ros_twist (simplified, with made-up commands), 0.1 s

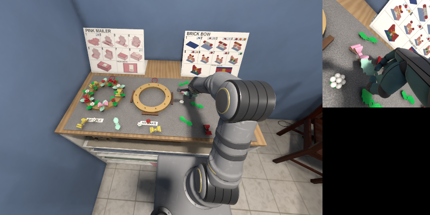R 539 11 908, 0 0 -100, 97 -25 0, 6, tips 14 25 91, 15 51 91, 5 37 56. Base. Camera 12 163 1503, 58 3 -81, 6 -100 0

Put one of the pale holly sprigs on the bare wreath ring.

twist: {linear: {x: 0.105, y: 0.246, z: -0.004}, angular: {x: -0.08, y: 0.01, z: 0.78}}
gripper: {position: 0.000}
thumb: {thumb_x: 0.000, thumb_y: 0.000, thumb_z: 0.000}
index: {index_x: 0.000, index_y: 0.000, index_z: 0.000}
middle: {middle_x: 0.000, middle_y: 0.000, middle_z: 0.000}
cmd_vel: {linear: {x: 0.000, y: 0.000}, angular: {z: 0.00}}
